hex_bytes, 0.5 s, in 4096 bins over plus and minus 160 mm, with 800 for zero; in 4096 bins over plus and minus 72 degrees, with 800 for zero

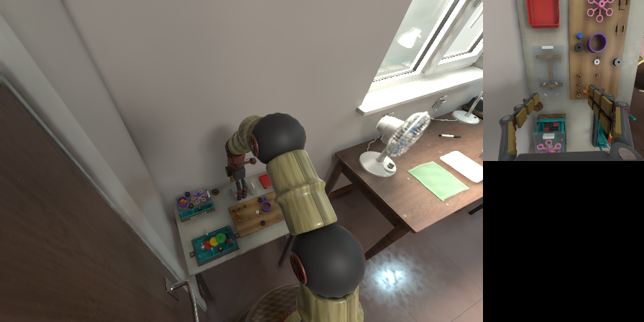R -21 858 597, 0 100 -1, 41 -1 -91, 105. Camera 977, 0 74 67, 100 0 0

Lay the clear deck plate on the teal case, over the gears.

9A861DA7E7F77FC817338
